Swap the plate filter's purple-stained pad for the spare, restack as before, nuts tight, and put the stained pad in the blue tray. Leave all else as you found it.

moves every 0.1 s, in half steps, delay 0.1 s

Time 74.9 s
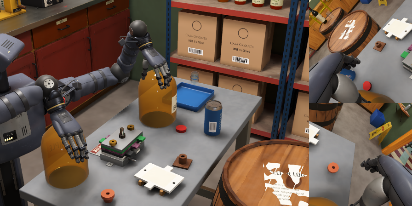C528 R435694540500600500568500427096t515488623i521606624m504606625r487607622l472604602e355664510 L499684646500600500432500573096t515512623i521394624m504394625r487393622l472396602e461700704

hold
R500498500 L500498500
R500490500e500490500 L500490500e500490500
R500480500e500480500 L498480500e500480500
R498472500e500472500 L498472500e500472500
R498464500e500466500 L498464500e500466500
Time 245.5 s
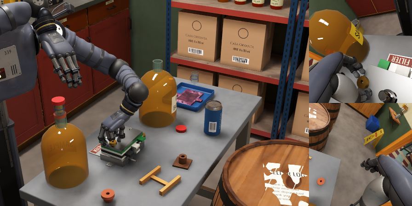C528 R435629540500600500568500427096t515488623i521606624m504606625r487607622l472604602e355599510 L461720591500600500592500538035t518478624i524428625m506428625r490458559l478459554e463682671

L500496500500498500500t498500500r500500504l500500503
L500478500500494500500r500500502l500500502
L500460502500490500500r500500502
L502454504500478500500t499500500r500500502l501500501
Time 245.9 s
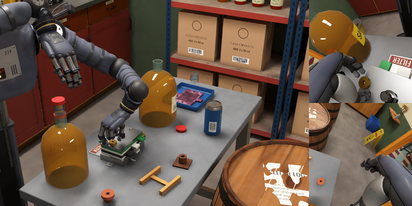C528 R436629540500600500568500427096t515488623i521606624m504606625r487607622l472604602e355599510 L461719591500600500592500540036t516479624i524428625m506428625r490459563l478460558e463681672

L504458506500466500500r500500502l501500501
L507464512500462500500e494486540
L509468515498462500500r500501501
L511472519498462500500
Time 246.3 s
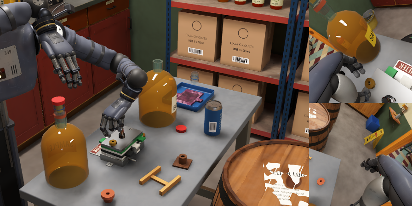C528 R435629540500600500568500427096t515488623i521606624m504606625r487607622l472604602e355599510 L462709593500600500579500561036t515479624i524428625m506428625r490459566l479461559e463678677

L511476521500460500500
L514480525500460500500
L518484527500462500500
L520486529500462500500
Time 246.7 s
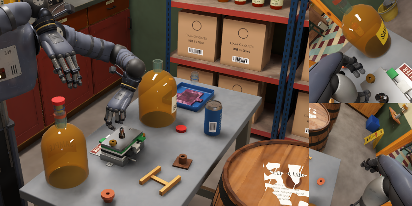C528 R435629540500600500568500427096t515488623i521606624m504606625r487607622l472604602e355599510 L465704598501600499558500582036t515479624i524428625m506428625r490460566l479461559e461672689

L520488531500460500500
L520492535500460500500e477460554
L522494537500462500500e469480548
L522496537500462500500
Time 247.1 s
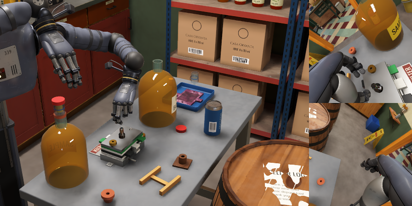C528 R435629540500600500568500427096t515488623i521606624m504606625r487607622l472604602e355599510 L470702605500600499532500595036t515479624i524428625m506428625r490460566l479461559e457663701

L524500539500462500500
L525500541500460500500
L525500543502460500500
L525502541502462500500
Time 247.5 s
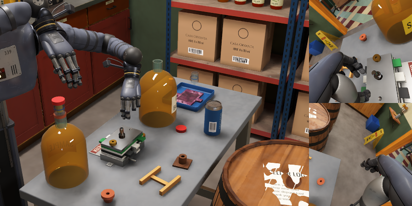C528 R436629540500600500568500427096t515488623i521606624m504606625r487607622l472604602e355599510 L475701613500600499503501600036t515479624i524428625m506428625r490460566l479461559e448666708

L524504539500462500500
L522506535500462500500
L522510533502462500500
L520512529502462500500
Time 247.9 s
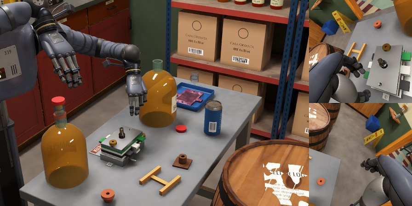C528 R435629540500600500568500427096t515488623i521606624m504606625r487607622l472604602e355599510 L480702622500600499475501597036t515479624i524428625m506428625r490460566l479461559e438673712

L518516527500460500500
L516518525500460500500
L513520523502462500500
L513524521502462498500
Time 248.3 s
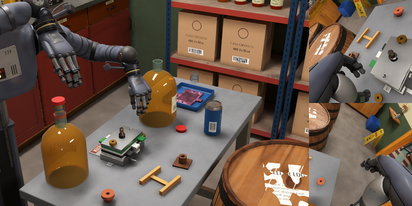C528 R435629540500600500568500427096t515488623i521606624m504606625r487607622l472604602e355599510 L484706628500600499448500585036t515479624i524428625m506428625r490460566l479461559e431677713

L511528519500462498500
L509530515500462500500
L509532513500460500500
L509534509500460500500
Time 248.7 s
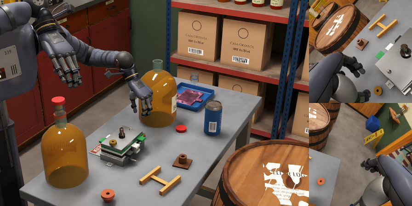C528 R435629540500600500568500427096t515488623i521606624m504606625r487607622l472604602e355599510 L486712632500600499426500567036t515479624i524428625m506428625r490460566l479461559e424683712

L504538508500462500500
L502540506502462500500
L502544504502460500500
L502546502500460500500
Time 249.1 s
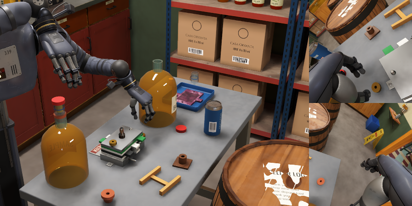C528 R435629540500600500568500427096t515488623i521606624m504606625r487607622l472604602e355599510 L487720634500600500409500542036t515479624i524428625m506428625r490460566l479461559e419690708

L500548500500462498500
L500548500500462498500
L500546500500464500500
L500528498500478500500
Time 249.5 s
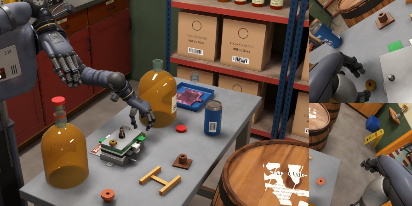C528 R435629540500600500568500427096t515488623i521606624m504606625r487607622l472604602e355599510 L488731634500600499401501515036t515479624i524428625m506428625r490460566l479461559e414699700

L500510498502492500500
hold
hold
hold
hold
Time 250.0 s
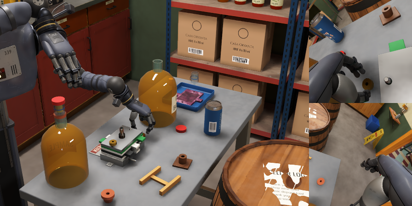C528 R435629540500600500568500427096t515488623i521606624m504606625r487607622l472604602e355599510 L488733633500600500400500508036t515479624i524428625m506428625r490460566l479461559e412702696

L500498502
hold
hold
hold
L500514500
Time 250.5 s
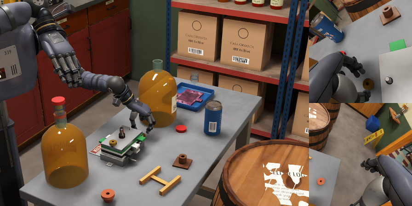C528 R435629540500600500568500427096t515488623i521606624m504606625r487607622l472604602e355599510 L488733634500600500400500508036t515479624i524428625m506428625r490460566l479461559e412702696

L500526500
L500530500
L500524500
L498514500
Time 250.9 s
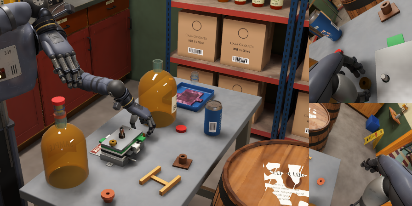C528 R435629540500600500568500427096t515488623i521606624m504606625r487607622l472604602e355599510 L488738634500600500400500508036t515479624i524428625m506428625r490460566l479461559e410702696

hold
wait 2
Lt500493500i500508500m500508500
Lt500499500i500501500m500501500
Lt500493499i500503499m500503499r500500499l500500499
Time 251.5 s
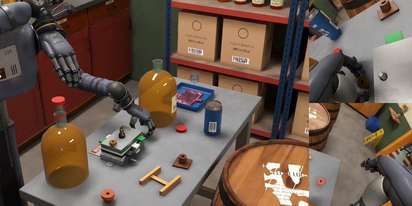C528 R435629540500600500568500427096t515488623i521606624m504606625r487607622l472604602e355599510 L488739634500600500400500508033t515477624i524430625m506430625r490460566l479461559e410703696

Lt500497500i500505500m500505500r501500500l500500501
Li500504500m500504500
Lt500501501i500504501m500504501
Lt500496499i500500499m500500499r499500500
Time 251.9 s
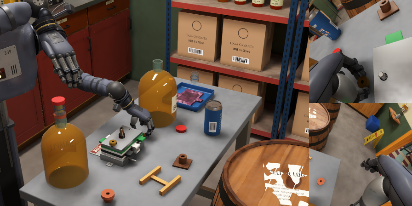C528 R435629540500600500568500427096t515488623i521606624m504606625r487607622l472604602e355599510 L488739634500600500400500508024t515474624i524435625m506435625r491460566l478461560e410703696

Lt501489497i499503498m500503498r499500497l500500498
Lt502483495i499505498m500505497l501500497
Lt501486496r500500497
L500494500i499507499m500507498r500500497l501499497
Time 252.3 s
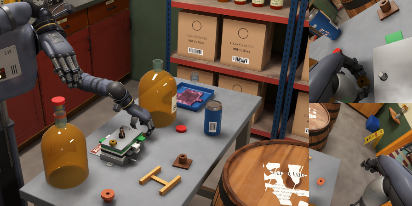C528 R436629540500600500568500427096t515488623i521606624m504606625r487607622l472604602e355599510 L488739634500600500400500508021t516471623i524434625m506435625r490460563l479461558e410703696

L500482500i499508498
L500466500500498500500r500500497l500500498
L500456500500494500500r500499497l500500498
L500440498500490500500e526498494
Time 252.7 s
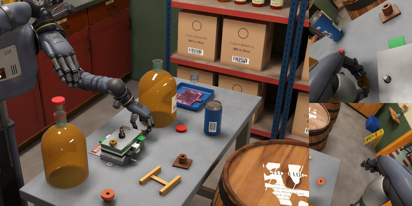C528 R435629540500600500568500427096t515488623i521606624m504606625r487607622l472604602e355599510 L488735634500600500400500508021t515471623i524435625m506435625r490460561l479460555e411702696

L498422496500486500500r500499497l500499498e537500486
L491414489500482500500e546506473
L483414479500480500500
L472432462500478500500r500499499l500499498
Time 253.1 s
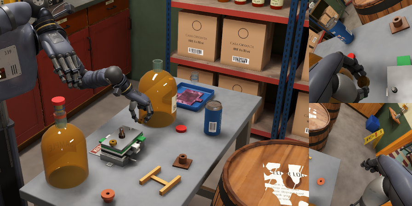C528 R435629540500600500568500427096t515488623i521606624m504606625r487607622l472604602e355599510 L486718632501600500400501496021t515471623i524435625m506435625r490459557l478459553e418703693

L458462444500478502500
L456496443500482502500
L467522454500486500500r499499499
L480528473500490500500
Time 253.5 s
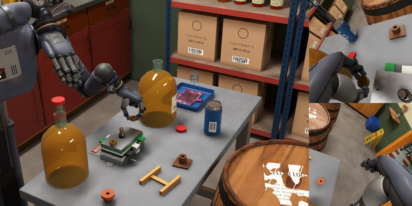C528 R436629540500600500568500427096t515488623i521606624m504606625r487607622l472604602e355599510 L479711623500600499402500483021t515471623i524435625m506435625r490458556l478458551e426707680

hold
hold
hold
L500500500
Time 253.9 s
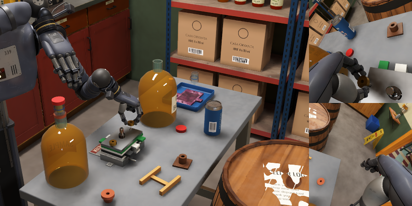C528 R435629540500600500568500427096t515488623i521606624m504606625r487607622l472604602e355599510 L477715619501600499402500478021t515471623i524435625m506435625r489457556l478458551e424709677

L498504498
L498512500
L498516500
L498516500
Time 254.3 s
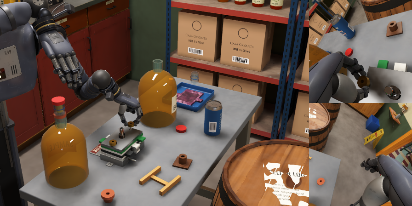C528 R435629540500600500568500427096t515488623i521606624m504606625r487607622l472604602e355599510 L477717619500600500402500478021t515471623i524435625m506435625r489457556l478458551e423709678

L498512500e498498506
L500508500e500496506
L500504500500508500500e501494512
L502504500500522500500e500488528
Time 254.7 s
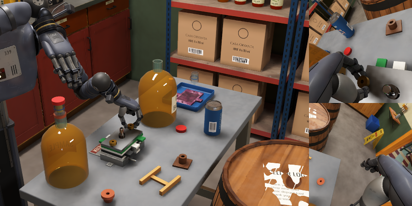C528 R435629540500600500568500427096t515488623i521606624m504606625r487607622l472604602e355599510 L477719619501600500402500479021t515471623i524436625m506435625r489457556l478458551e422709679

L502504500500544500500
L502502500500564502500
L502502500500578502500
L502502500500582500500
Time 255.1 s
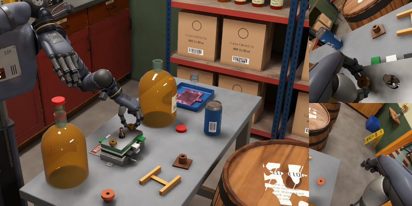C528 R435629540500600500568500427096t515488623i521606624m504606625r487607622l472604602e355599510 L477719619500600500401500514021t516472624i524436625m506436625r489457556l478458551e422704689

L500502500500584500500
L500502500500584500500
L500502500498566500500
L502502500498532500500
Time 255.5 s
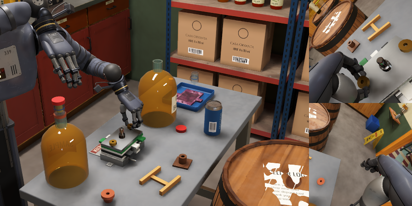C528 R435629540500600500568500427096t515488623i521606624m504606625r487607622l472604602e355599510 L477719619500600501422500563021t516472624i524436625m506436625r489457556l478458551e426690705

hold
L500500500t499486496i499505498
hold
hold
